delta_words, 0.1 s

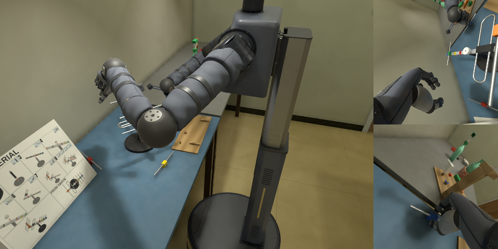R -88 767 1340, 0 100 0, 26 0 97, 3, tips 14 33 124, 17 58 126, 6 44 70, -10 40 63, -21 40 56. L -322 469 907, -56 82 9, -1 10 -99, 27, tips 15 -25 124, 24 -68 125, 6 -68 125, -10 -40 66, -22 -39 60. Camera 792, 0 55 84, 100 0 0

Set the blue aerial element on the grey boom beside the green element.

R right 0 close 3t503520493i502481492m501500498r500500497l501501498 L right 0 open 1t500500500i500500500m500500500r500500499l500500500
